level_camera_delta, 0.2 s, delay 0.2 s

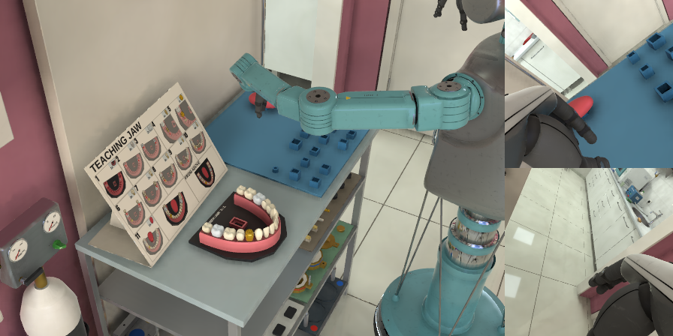R 651 861 1847, 0 100 0, -53 0 85, 96, tips 15 -12 123, 21 106 124, 4 106 125. L 35 1017 1547, 0 100 0, -30 0 -95, 11, tips 15 -29 124, 15 -65 125, 6 -43 74. Base. Camera 1133, 0 63 78, 100 -1 0

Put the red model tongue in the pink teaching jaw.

R500500500500500500500 L500500500500500500499t501501500i500500500m500499499 B553515393
